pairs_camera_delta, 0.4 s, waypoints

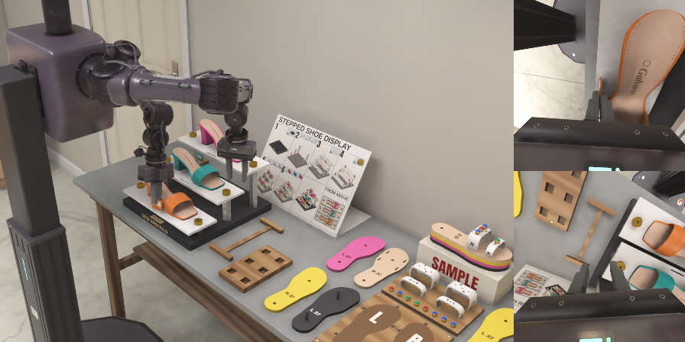R -61 18 1832, -1 88 48, -96 -14 24, 36. L -329 95 1942, -4 96 27, 72 -16 68, 2. Base. Camera 1106, 1 -88 -48

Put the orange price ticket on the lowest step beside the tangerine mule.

R: position x=+0 y=+0 z=+0 | L: position x=-2 y=+0 z=+5 rotation rx=+0.2 ry=+0.1 rz=-0.1 grip=-2 | base forward=+0 left=+0 turn_left=+0.0
